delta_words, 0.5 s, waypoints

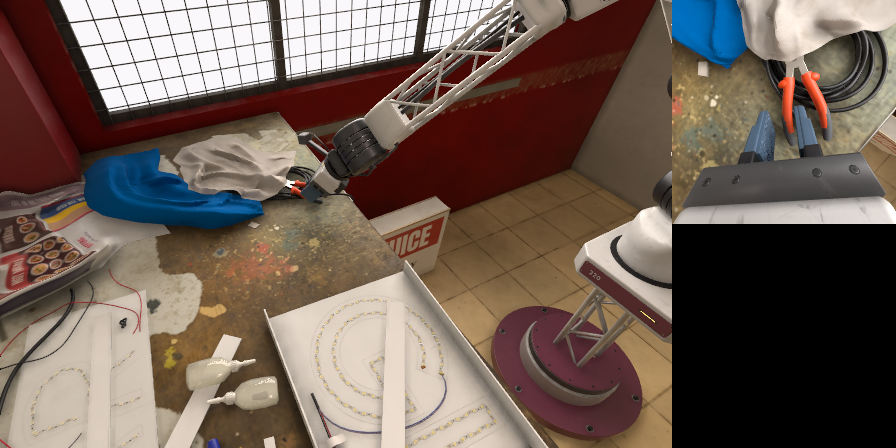R -62 580 745, -60 78 18, 29 0 96, 27. Camera 622, 0 68 73, 100 0 0

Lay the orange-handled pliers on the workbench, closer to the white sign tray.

R down 17
